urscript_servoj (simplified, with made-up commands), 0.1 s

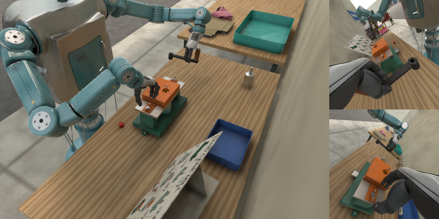R joints 63 28 -50 107 72 -81 -11, 458 -44 188, 0 1 -100, 27 96 1, 52, tips 15 13 125, 24 80 126, 6 80 125. L joints 49 58 -28 83 101 -94 -63, 458 365 158, -10 -3 -99, -19 98 -1, 12, tips 15 -34 124, 21 -61 125, 5 -62 124. Torso joints 308. Base. Camera 851 -625 797, -34 64 -69, 88 48 1
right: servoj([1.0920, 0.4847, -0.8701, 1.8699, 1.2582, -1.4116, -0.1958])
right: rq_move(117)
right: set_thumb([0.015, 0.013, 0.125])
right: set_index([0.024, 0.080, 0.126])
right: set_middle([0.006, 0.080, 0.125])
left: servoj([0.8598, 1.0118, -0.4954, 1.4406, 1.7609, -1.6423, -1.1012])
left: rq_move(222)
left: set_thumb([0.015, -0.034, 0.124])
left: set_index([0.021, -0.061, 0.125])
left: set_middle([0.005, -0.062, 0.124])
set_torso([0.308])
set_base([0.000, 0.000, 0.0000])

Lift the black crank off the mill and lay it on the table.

right: rq_move(116)
right: set_thumb([0.015, 0.013, 0.124])
right: set_index([0.024, 0.081, 0.126])
right: set_middle([0.006, 0.081, 0.125])
left: servoj([0.7630, 1.0625, -0.4678, 1.3881, 1.7807, -1.6078, -1.2030])
left: rq_move(255)
left: set_thumb([0.017, -0.059, 0.114])
left: set_index([0.020, -0.044, 0.118])
left: set_middle([0.004, -0.052, 0.119])
